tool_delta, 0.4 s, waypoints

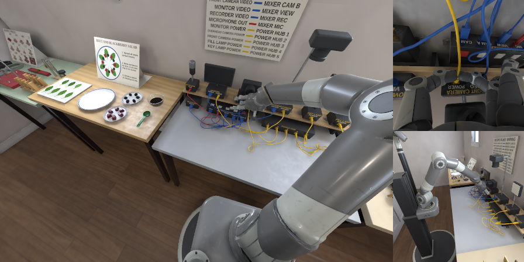R 334 587 655, 7 80 59, -97 -9 24, 0, tips 0 -13 157, 30 106 172, 0 9 158, -30 95 176. Base. Head 16 52. Camera 701, 0 79 62, 100 0 0

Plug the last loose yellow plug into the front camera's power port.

R494500501500499499501t500520486i500502499m500470478r500500500 B500500500 E500500
